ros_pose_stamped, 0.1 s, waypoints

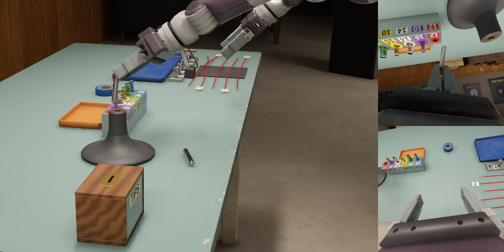R 534 -311 978, 71 3 -70, 4 -100 0, 94. L 761 -2 975, 81 3 -59, 17 94 29, 11. Camera 482 1337 1296, 9 -95 -31, -100 -10 2
right_pose: {position: {x: 0.5339, y: -0.3109, z: 0.9783}, orientation: {x: -0.923, y: -0.020, z: -0.384, w: 0.007}}
right_gripper: {position: 0.0939}
left_pose: {position: {x: 0.7608, y: -0.0018, z: 0.9746}, orientation: {x: 0.143, y: 0.880, z: 0.091, w: 0.443}}
left_gripper: {position: 0.0109}

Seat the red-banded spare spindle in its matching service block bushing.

right_pose: {position: {x: 0.5339, y: -0.3108, z: 0.9782}, orientation: {x: -0.923, y: -0.020, z: -0.384, w: 0.007}}
right_gripper: {position: 0.0940}
left_pose: {position: {x: 0.7748, y: -0.0030, z: 0.9654}, orientation: {x: 0.050, y: 0.897, z: -0.005, w: 0.438}}
left_gripper: {position: 0.0003}
